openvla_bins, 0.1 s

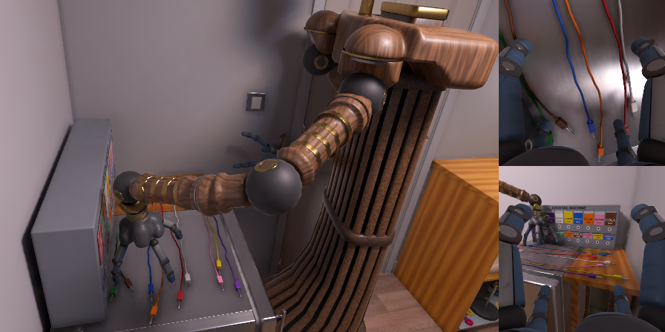R 1 -33 1509, -82 1 -57, -54 31 78, 195, tips 0 -110 179, 109 0 179, 0 109 179, -109 0 179. L -304 272 1089, 0 78 63, 70 -45 55, 195, tips 0 110 179, 110 0 179, 0 -111 179, -110 0 179. Base. Camera 810, 10 -89 -45

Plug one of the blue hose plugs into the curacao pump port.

128 128 128 128 128 128 255 128 128 128 128 128 128 128 128 128 128 128 128 134 128 129 128 128 128 255 128 128 128 128 128 128 128 128 128 128 128 128 128 128 128
